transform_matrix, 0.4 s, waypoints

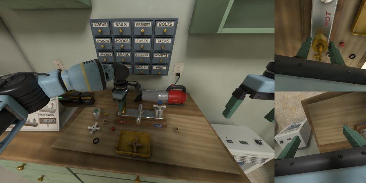R 425 -302 244, -1 0 -100, 0 100 0, 110. L 573 141 102, 0 1 -100, -99 10 0, 45. Base. Head 7 32. Camera 188 11 454, 84 11 -54, 12 -99 0
right matrix: -1.000 -0.003 -0.007 0.425 -0.003 1.000 0.001 -0.302 0.007 0.001 -1.000 0.244; gripper: 0.110
left matrix: -0.101 -0.995 0.001 0.573 -0.995 0.101 0.009 0.141 -0.009 0.000 -1.000 0.102; gripper: 0.045
base: 0.000 0.000 0.000
head: 0.125 0.567

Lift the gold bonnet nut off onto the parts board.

right matrix: -1.000 -0.004 -0.006 0.425 -0.004 1.000 0.000 -0.302 0.006 0.000 -1.000 0.244
left matrix: -0.845 -0.535 0.004 0.573 -0.535 0.845 0.008 0.141 -0.008 0.005 -1.000 0.103
